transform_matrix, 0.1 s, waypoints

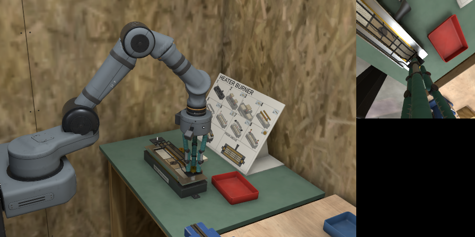R 560 -46 107, 1 0 -100, 100 -4 1, 24. Base. Camera -110 -1090 826, 46 79 -40, 87 -49 3
matrix: 0.044 0.999 0.005 0.560 0.999 -0.044 0.002 -0.046 0.002 0.005 -1.000 0.107; gripper: 0.024
base: 0.000 0.000 0.000

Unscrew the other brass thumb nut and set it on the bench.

matrix: -0.636 0.772 0.004 0.560 0.772 0.636 0.004 -0.046 0.000 0.006 -1.000 0.106; gripper: 0.015
